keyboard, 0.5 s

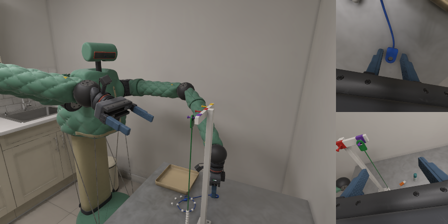R -85 187 527, 84 34 -42, -45 0 -89, 110. L 227 634 788, 0 100 0, 24 0 97, 38. Camera 657, 0 28 96, 100 -1 0

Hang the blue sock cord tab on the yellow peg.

L> f9
